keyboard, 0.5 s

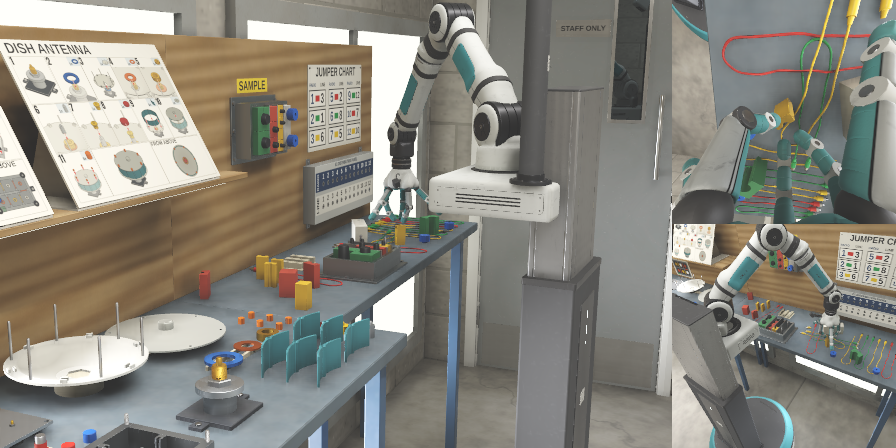R 196 456 2458, 0 100 0, -39 0 92, 25, tips 0 -20 146, 113 -37 129, 12 17 147, -12 16 147, -112 -37 129. Base. Camera 540, 0 19 98, 100 0 0

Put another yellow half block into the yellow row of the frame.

> s2
